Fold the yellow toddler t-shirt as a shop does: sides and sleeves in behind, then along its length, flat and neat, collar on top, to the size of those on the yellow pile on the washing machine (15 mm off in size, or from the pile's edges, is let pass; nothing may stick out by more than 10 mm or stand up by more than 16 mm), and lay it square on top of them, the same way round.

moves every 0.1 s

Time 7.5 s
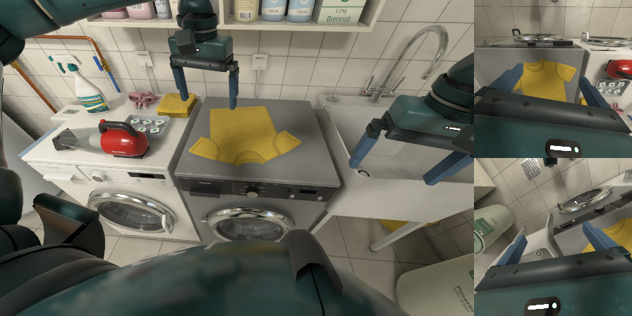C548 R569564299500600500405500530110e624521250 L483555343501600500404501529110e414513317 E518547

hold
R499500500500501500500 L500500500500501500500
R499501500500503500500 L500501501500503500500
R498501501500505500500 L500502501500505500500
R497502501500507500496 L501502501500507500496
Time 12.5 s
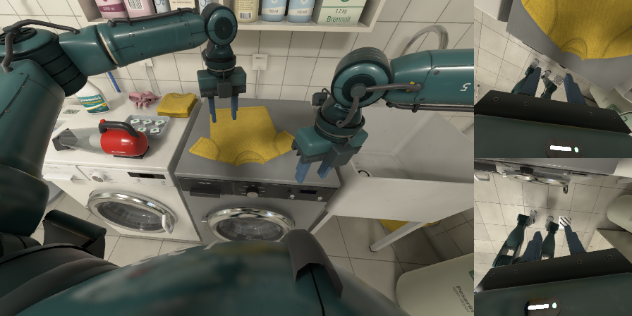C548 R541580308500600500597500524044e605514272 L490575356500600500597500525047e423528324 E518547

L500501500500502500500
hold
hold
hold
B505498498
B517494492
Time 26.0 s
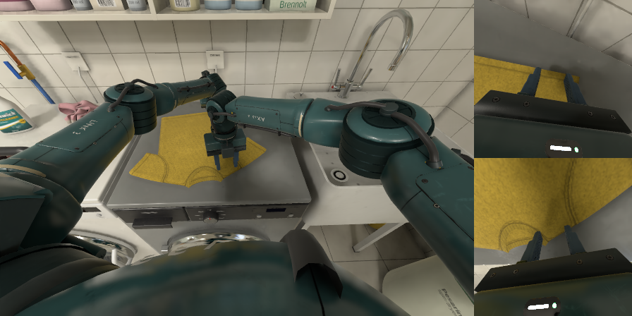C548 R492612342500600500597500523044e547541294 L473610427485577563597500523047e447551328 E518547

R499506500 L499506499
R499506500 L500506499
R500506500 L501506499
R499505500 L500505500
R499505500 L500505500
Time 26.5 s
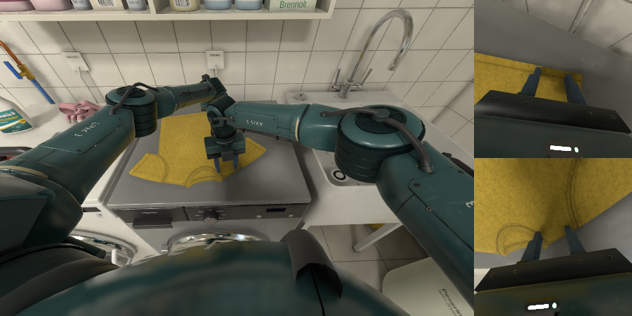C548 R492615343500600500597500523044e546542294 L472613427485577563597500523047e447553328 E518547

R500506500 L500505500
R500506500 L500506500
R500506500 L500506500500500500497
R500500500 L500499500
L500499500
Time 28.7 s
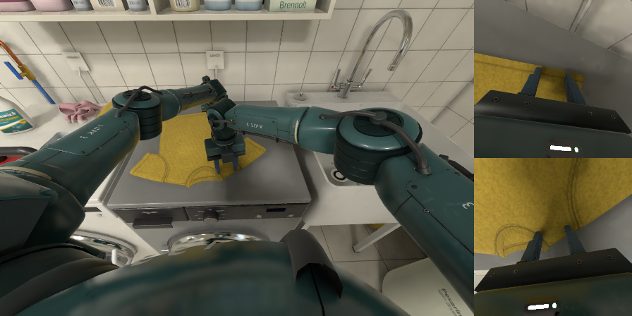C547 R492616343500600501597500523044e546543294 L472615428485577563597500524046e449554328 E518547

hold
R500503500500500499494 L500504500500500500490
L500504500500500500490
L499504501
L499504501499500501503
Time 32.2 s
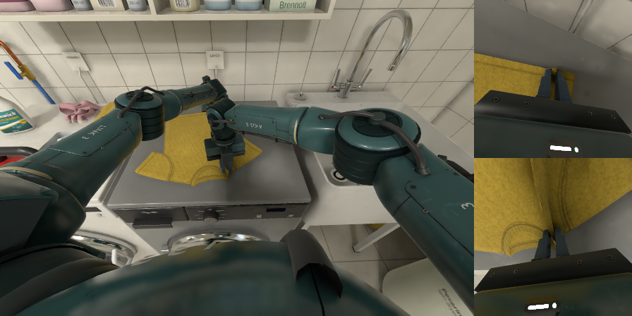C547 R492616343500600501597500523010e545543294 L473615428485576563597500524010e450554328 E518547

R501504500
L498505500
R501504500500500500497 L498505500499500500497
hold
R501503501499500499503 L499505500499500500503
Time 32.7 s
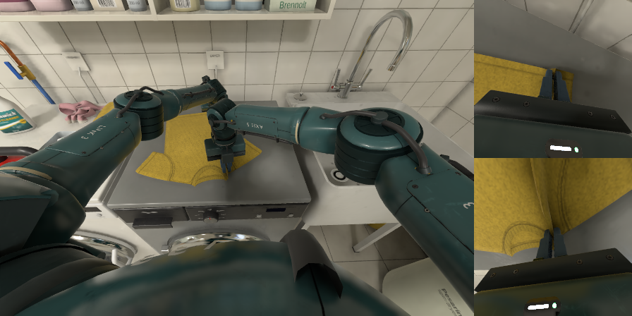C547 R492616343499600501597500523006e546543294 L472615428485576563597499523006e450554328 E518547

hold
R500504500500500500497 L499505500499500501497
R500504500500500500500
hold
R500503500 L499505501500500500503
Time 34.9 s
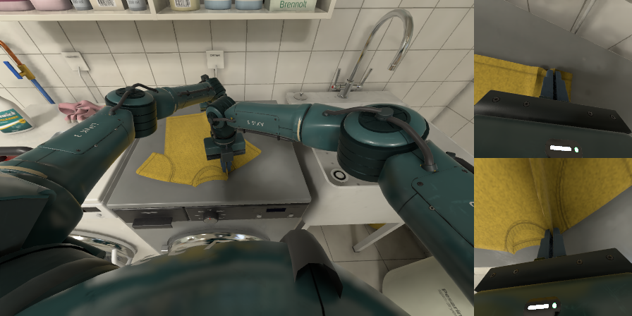C548 R492614342500600501597500524004e547542294 L472614427485577562597500524003e446553328 E518547

R500489496500499499500 L496489496500499500500
R500488496500498499500 L496488495500498500500
R500487496 L495486494
R501486496500498500500 L494485493500498500500
R500484495500498500500 L494484493500498499500
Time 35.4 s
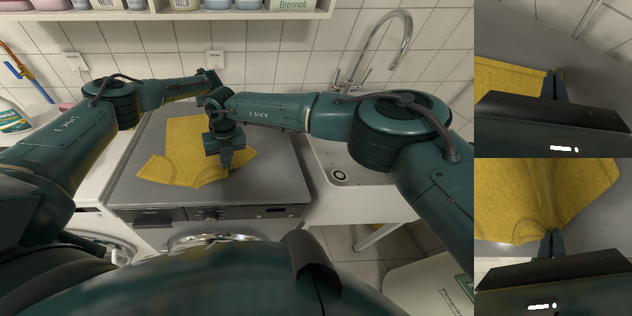C548 R492608339500600501596499527004e549537294 L469607424483577562596500527003e439548328 E518547

R500483494500497499500 L494483493500497499500
R501482495500497499500 L493482492500497499500
R502481495500497499500 L493480491500497499500
R502480494500497499500 L492480491500497499500
R502479494500496499500 L491478491501496499500
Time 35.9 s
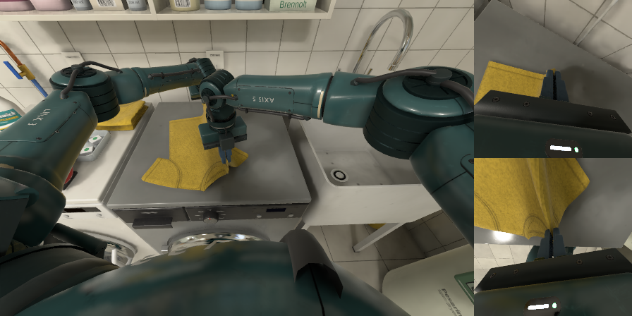C548 R492597336502600501595498532004e552531294 L465596419481577561595498532003e430543327 E518547

R502479494500496499500 L491479491501496499500
R503478495500496498500e504492499 L491478491500496499500e487486497
R504478495500495498500e503486498 L491478490500495499500
R505479495500495498500 L491478490501494498500
R505479495501495498500 L491479489501495498500
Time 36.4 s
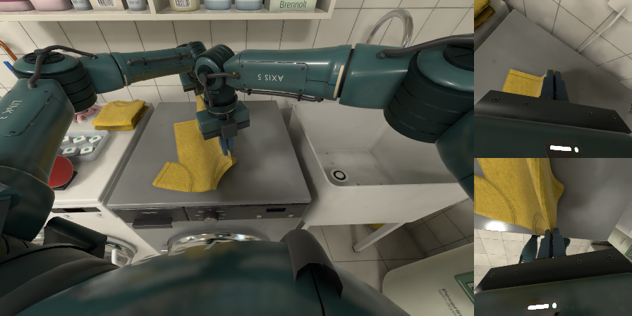C548 R494585333505600502591495540004e554523293 L460584413478576561591494540003e423536325 E518547

R505479495501495498500 L490479489501495498500
R506478496501494497500 L490479489501494497500
R506479496501494496500 L490479488501493497500
R506480497501494496500 L490479488501494497500
R506480497502494496500 L490479488502494496500
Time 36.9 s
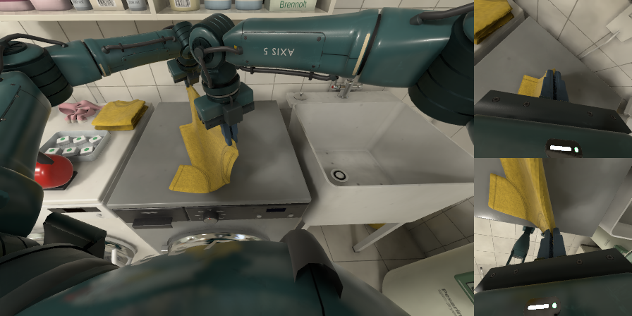C548 R497575331510599505587489549004e556516291 L456574407476576560587489548003e415532322 E518547

R507480497502494496500 L490480488502493496500
R507480498502493496500 L489481488502493496500
R507481499502493496500 L490481488503493496500
R507481499503493496500 L489481488503493496500
R507481500503493496500 L489481488503493496500
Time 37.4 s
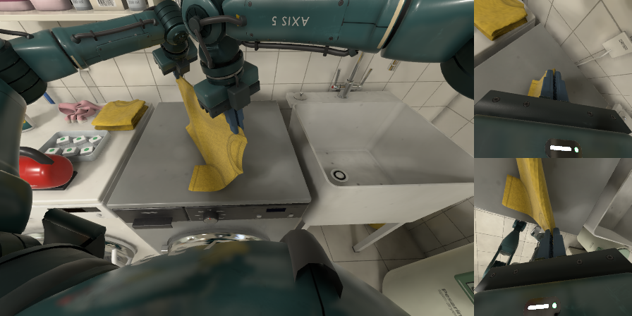C548 R501563330516598512578480559004e558509289 L450562400474575561578480559003e408529318 E518547

R507482502503493496500 L490481488503492496500
R507483502503493496500 L490482489503492496500
R507483503503492495500 L490483489503493496500
R507483504504492495500 L489484489503493496500e490493492
R506484506504492496500 L490484490504492496500
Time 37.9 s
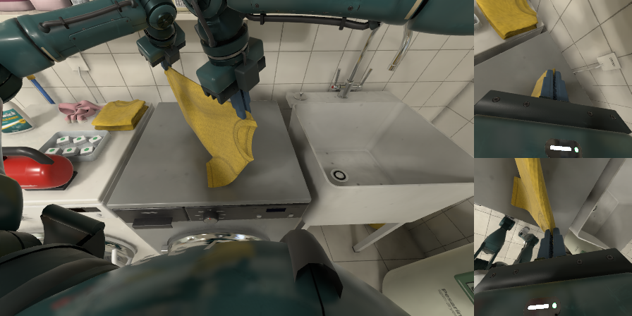C548 R504555332521596520568471567004e559504286 L445554394472574561569471566003e403527314 E518547

R507484507504492496500 L490485490504492496500
R507485509504492496500 L490485491504492496500
R507485510505492496500 L490485491505491496500
R506484512505491496500 L489484491505491496500
R506484513505491496500 L490484491505491496500
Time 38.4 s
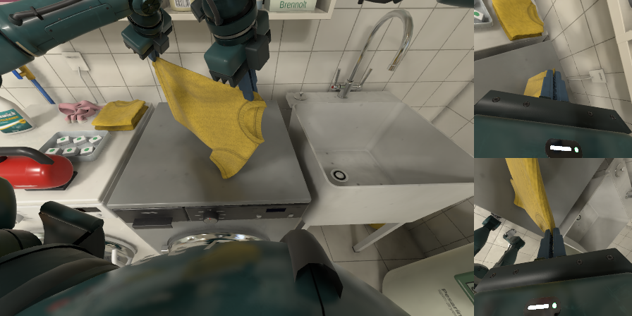C548 R508547336524592531555461574003e560500284 L439546389468571563556460573003e399525311 E518547

R507484516506490495500 L489484492506490496500
R507484517507490495500 L489484492507489496500
R506485518508490496500 L490484491507489496500
R505485519508489496500 L490485491507489496500
R505486521508489496500 L491486492508489496500
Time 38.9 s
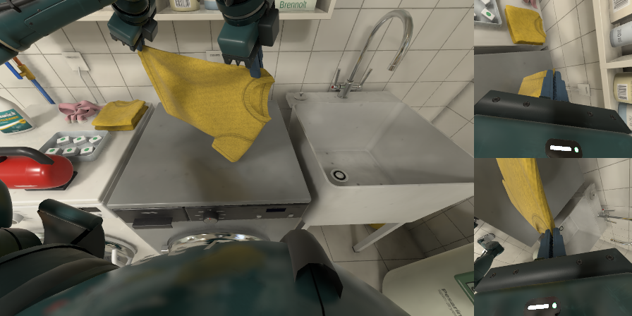C548 R511538346523584548536446577003e562497282 L433537384460565565536446576003e397524309 E518547

R505486522508489496500 L491486493508490496500
R504487522508490497500 L492487493508490497500
R503488521508490497500 L493488493508490497500
R503490522508490497500 L494491494508490498500
R503492522508491498500 L495492496508490498500
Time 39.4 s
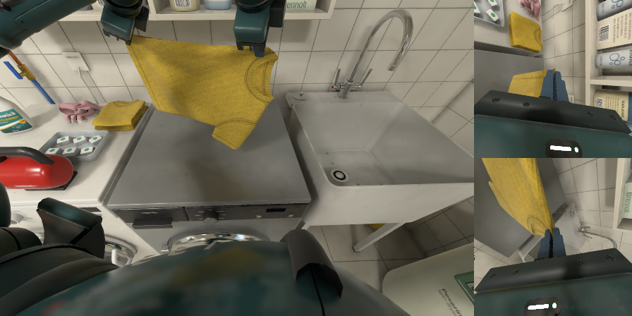C548 R513531358518575564518434573003e565497282 L429531381451557566519434572003e396524308 E518547

R502494521508492498500 L496494497508491498500
R502496520508492498500 L497496498507493498500
R501497520508492498500 L497498499507493499500
R501499520507493499500 L498499501507494499500
R501500521507494499500 L499500503507494499500
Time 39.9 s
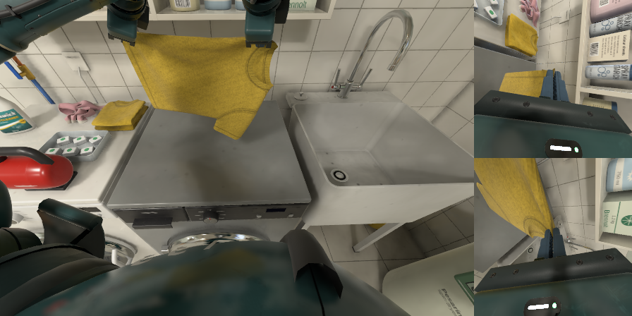C548 R514530369510565575507424565003e567499283 L428529380444550566508424565003e397524308 E518547

R501500522507494499500 L499500505507494499500e503498502
R500500523507494499500 L499501508507495499500
R500500524507495500500 L499500509507495500500
R499500524506495500500 L499501511506496500500
R499501524506496500500 L499500512506496500500
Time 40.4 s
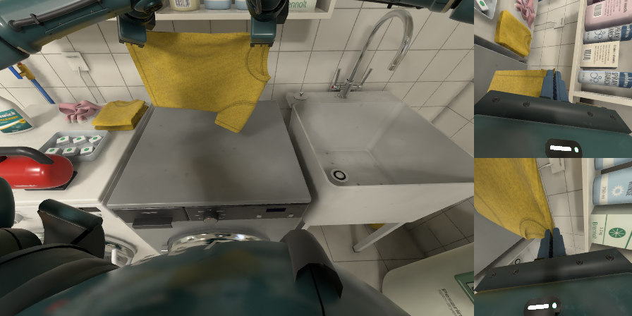C548 R514530382503556583501417556003e567504285 L427529385438543566502417555003e399524310 E518547

R499500523506496500500 L499500512505496499500
R499500522505496500500 L499501512505497500500
R500500521505497500500 L500500512505497500500
R499500519504498500500 L500500511504498500500
R499500517504498500500 L500500511503498500500
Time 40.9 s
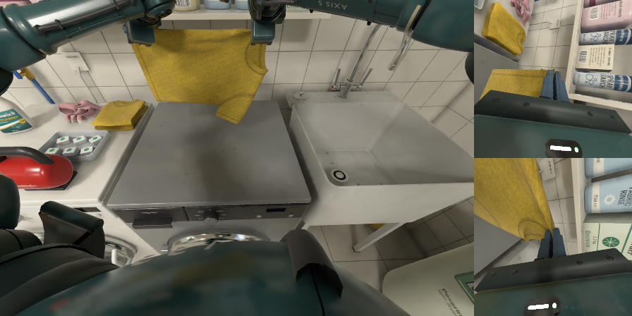C548 R514530393499549587498413549003e563509288 L427529391435538566499413549003e402524313 E518547

R499500516504498500500 L499500511504498500500
R500500515503498500500 L499500510
R500499513503498500500 L500500509503499500500
R500500511503499500500 L500500508503499500500
R500500510 L500500507502499500500
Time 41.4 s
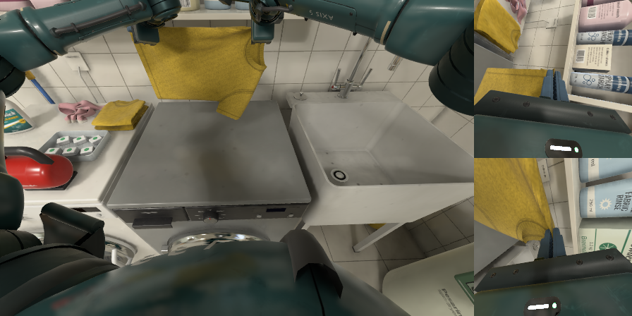C548 R514530400496545589497411545003e559513290 L427529396433534566497410544003e405525315 E518547

R499500508502499500500 L500500506
R499499506 L500500505501499500500
R500500503
R500500501 L500500500501500500500
hold
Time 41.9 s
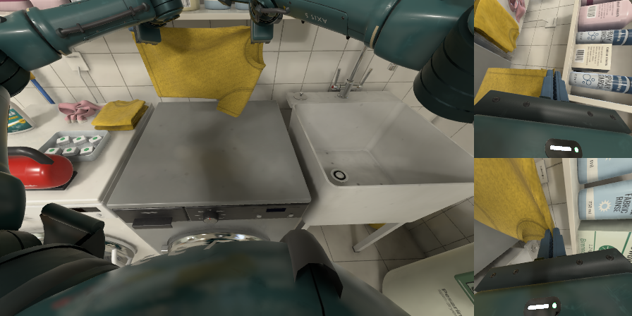C548 R513530403495543590497410543003e556515291 L427529398432533566497410543003e406525316 E518547

hold
hold
hold
L500500500
hold
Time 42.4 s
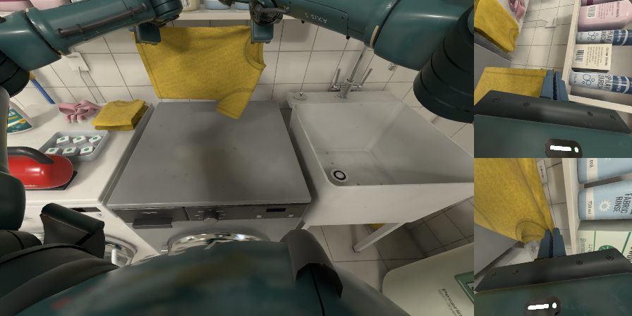C548 R513530403495543590497410543003e556515291 L427529398432533566497410543003e406525316 E518547

hold
hold
hold
hold
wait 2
R500500498 L500501498
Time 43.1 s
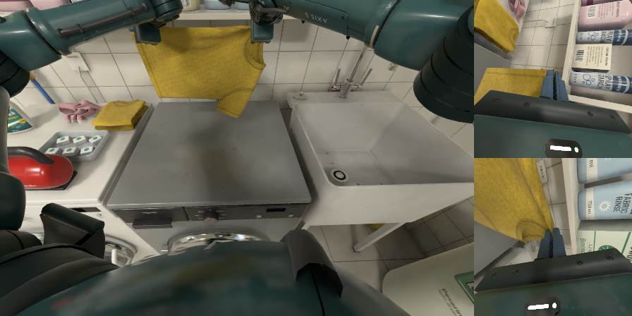C548 R513530403495543590497410543003e556515291 L427529398432533566497410543003e406525316 E518547

R501502497501500500500 L501503497
R501506497 L501507497
R500511497500500500500 L500511498
R500515497499500500500 L499514497
R500516496 L500516496499500500500
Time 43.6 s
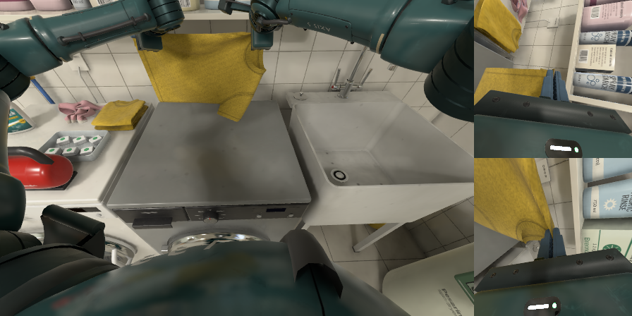C548 R514533401495543590497410543003e559515291 L427533397432533566497409542003e405527315 E518547

R501517494499500500500 L501517494498500500500
R501517491498500500500 L500517491498500500500e495502497
R501516488497500500500 L500516488498500499500
R500515485497500500500 L500514485497500499500
R501514484497500500500 L500514484497500500500
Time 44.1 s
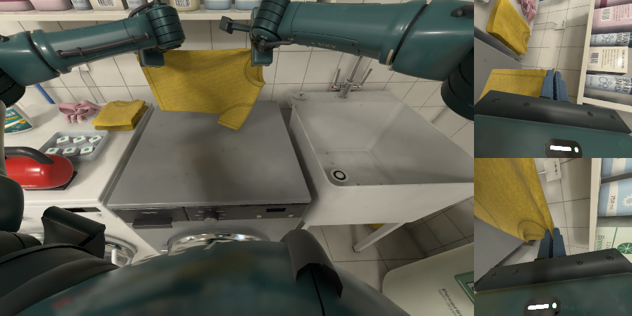C548 R514543396495546589497411546003e565516291 L427542391433536565497411546003e402529314 E518547

R501514483497500500500 L501514483497500500500
R501514484497500499500 L500514483497499500500
R500513484497500499500 L500513484497499500500
R500513485496500500500 L500513485497500500500
R501514485496500500500 L500514486497500500500
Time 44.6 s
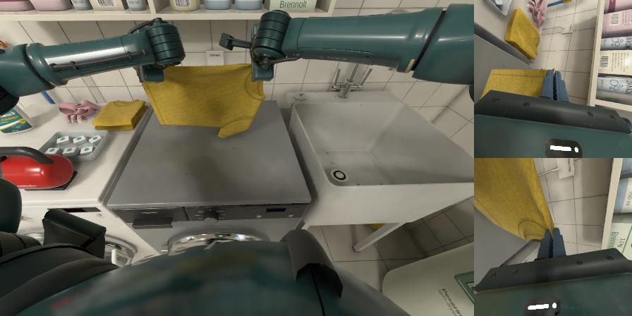C548 R514550387496551586496414551003e571515289 L428549382433539563497414551003e399531312 E518547

R501514486497500500500e506497498 L500514486497500499500
R500514485497500500500 L501514485496500499500
R500514485497500500500 L500514485496499500500
R501514485497500500500 L500513485497499500500
R501514486496500500500 L501514486497500500500
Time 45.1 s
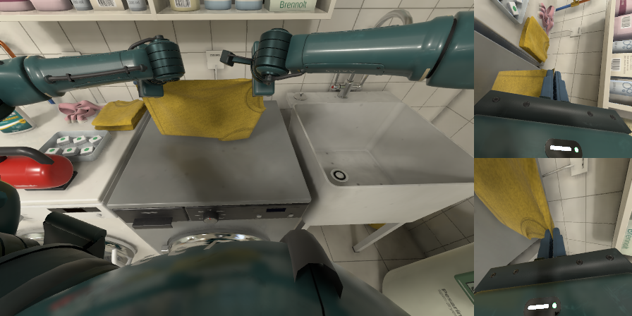C548 R514558379496556583496417556003e575515288 L428557375433543560496417556003e397534310 E518547

R501514486496500500500 L501514485497500500500e497497497
R501514485497500500500 L500514485496500500500e497494497
R501514485497500499500 L500512486496500500500e497493497
R500513485496500499500 L500513486497500499500e498492497
R500514485496500500500 L500513486497500499500e500494498
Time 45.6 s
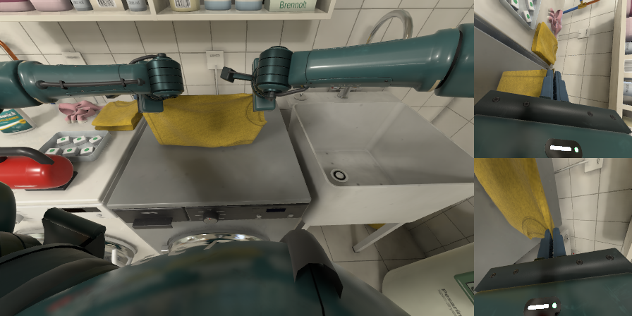C548 R515565371496561579496421561003e577515288 L428564367433547558496420560003e395531309 E518547

R501512487497500500500 L501512486497499500500e499496499
R501510488497500500500 L501510488497499500500e500497500
R500509490497500500500 L501509490497500500500e501498500
R500507492 L500507492497500500500e499498499
R500507494498500500500 L500506494e498500499
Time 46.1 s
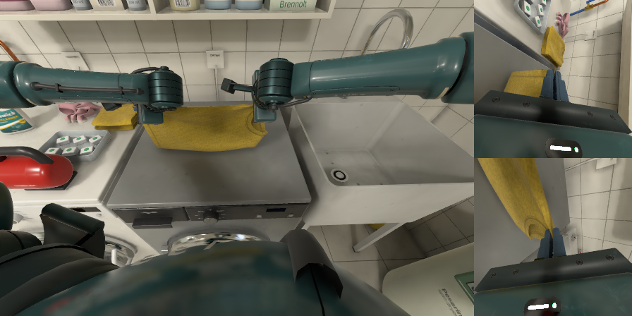C548 R515570366496565576496424565003e579516287 L429569361433550555496423564003e395530308 E518547

R501504496 L500504496e500499500
L500502498499500500500
R500501499
L500500500
hold
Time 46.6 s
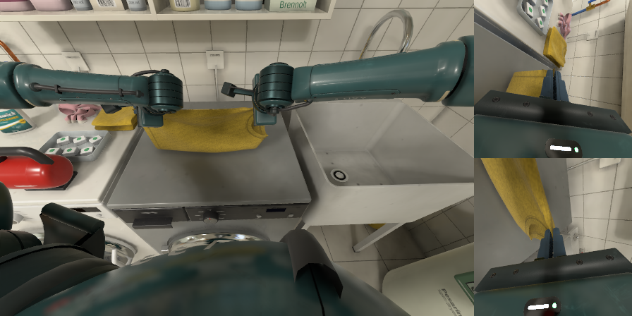C548 R515572364496566575496425565003e580516287 L429570360433551554496425566003e395530308 E518547

hold
hold
hold
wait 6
R500502498499500499500 L500502498
R500504497 L499504496
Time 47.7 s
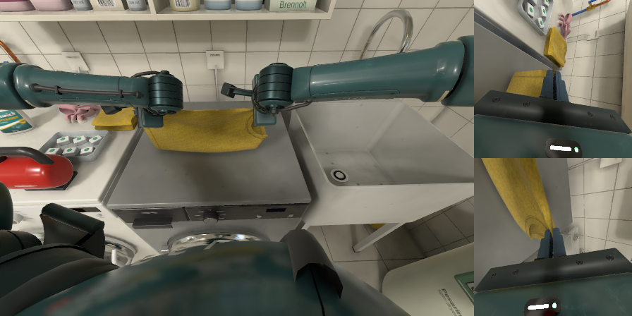C548 R515572364496566575496425566003e580516287 L429571359433551554496425566003e395530308 E518547

R500505495498500500500 L499506494499500500500
R500507493497500500500 L500507493498500500500e501497500
R500509490497500500500 L501509491497500500500
R501512489497500500500 L501511489496500499500
R501513487496500500500 L500513487496499499500
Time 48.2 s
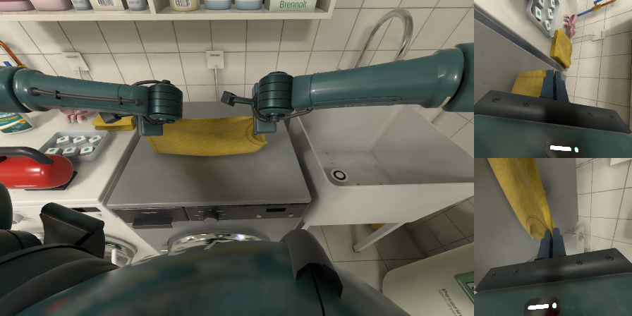C548 R515577359496570572496428569003e581517287 L429576355433553552496428569003e395530308 E518547

R501514486495500499500 L500514486496499500500e501500501
R501515485495500499500 L500515485495500500500e502499501
R501515485496500500500 L501515485495500500500e500501501
R500515485496500500500 L500515485495500500500e501503501
R500516485495500500500 L500515485495500500500e501502501
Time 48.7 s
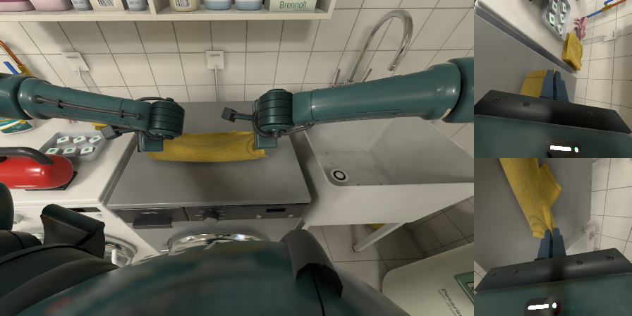C548 R516585351497575566495434575003e582519288 L429584347433557547496433574003e395531308 E518547

R501515485495500500500 L500515485495500499500e500504500
R501514484495500500500 L501515485496500499500
R501515484495500500500 L501514485496500500500
R501515485496500500500 L500514485495500500500
R501515485496500499500 L500515485495500500500
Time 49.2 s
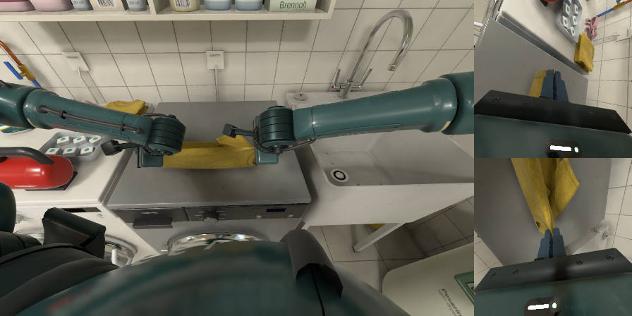C548 R516592344496580560495440580003e583522288 L429591340433561543495439579003e395533309 E518547

R501514484495500499500 L500515485495500500500
R500514484495500500500 L501515485495500500500
R501515485495500500500 L501514485496500499500
R501515485495500500500 L500514485496500499500
R501514484496500500500 L500514485495500500500
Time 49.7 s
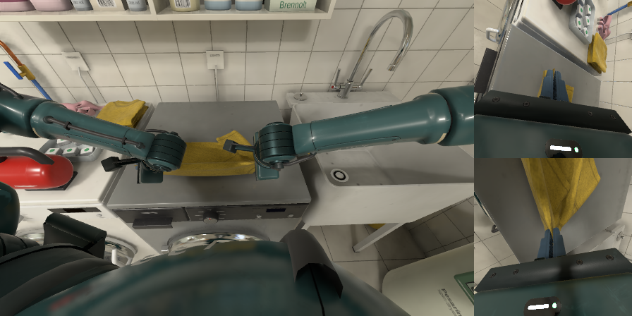C548 R516600336497585553495447585003e584525288 L429599332434565538495445584003e396537309 E518547

R501514484496500500500 L500514484495499500500
R501514485495500500500e498504501 L501514485496499500500
R501514484495500499500 L500514485496500500500e504505504
R500514484496500499500 L500514484495500500500e504504503
R500513485496500500500 L500513485496500499500e504504502
